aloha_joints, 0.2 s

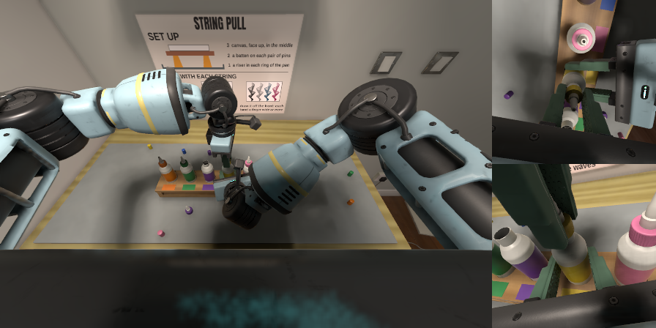R joints 109 -2 -130 111 16 -79 130, 464 60 951, 85 25 -46, 27 -96 -2, 38. L joints 105 21 -93 95 -89 87 159, 466 59 1018, 1 0 -100, -100 8 -1, 23. Torso joints 491. Base. Head 0 50. Camera 126 0 1409, 64 0 -77, 0 -100 0
[1.839, 0.372, -1.622, 1.654, -1.562, 1.524, 2.774, 0.21, 1.909, -0.036, -2.262, 1.936, 0.284, -1.384, 2.265, 0.34, 0.491, 0.000, 0.000, 0.000, 0.001, 0.879]

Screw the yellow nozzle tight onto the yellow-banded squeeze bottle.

[1.837, 0.378, -1.620, 1.654, -1.558, 1.524, 2.768, 0.17, 1.909, -0.036, -2.260, 1.934, 0.286, -1.378, 2.264, 0.30, 0.491, 0.000, 0.000, 0.000, 0.000, 0.879]
